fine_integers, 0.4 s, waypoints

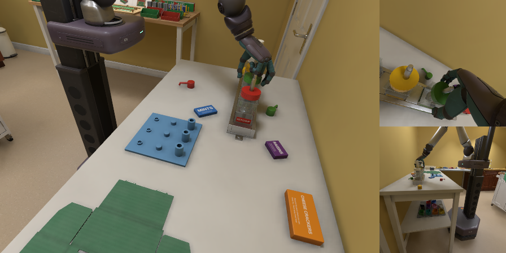R 620 -31 996, -2 0 -100, 98 -18 -2, 67, tips 15 6 124, 24 88 125, 6 87 125, -10 40 66, -22 39 59. Base. Camera 582 -708 1289, -18 76 -63, 96 28 7
62033,-3058,99607,-24021,-20070,213,6667,1506,579,12426,2363,8758,12549,588,8734,12522,-986,4019,6557,-2163,3892,5923,0,0,0

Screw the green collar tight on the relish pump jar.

62225,-3014,100139,-15321,-27387,39,6628,1503,586,12428,2350,8797,12551,586,8715,12519,-990,4009,6557,-2082,3884,5936,-12,7,4
